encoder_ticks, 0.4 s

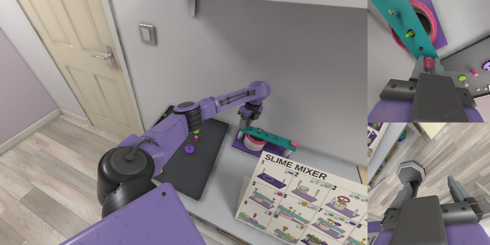R joints 170 -19 -34 129 44 -65 -31, 347 -376 305, 0 0 -100, 0 -100 0, 94. L joints 69 35 121 47 -79 -111 -58, 646 373 117, 0 0 -100, -98 19 0, 26. Torso joints 755. Base. Head 58 46. Camera 93 68 712, 37 59 -72, 85 -53 0
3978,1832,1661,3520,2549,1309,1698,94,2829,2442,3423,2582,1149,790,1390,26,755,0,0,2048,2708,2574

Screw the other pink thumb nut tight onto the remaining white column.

3977,1832,1661,3521,2549,1310,1698,94,2825,2442,3432,2585,1143,786,1579,36,756,0,0,2048,2707,2575
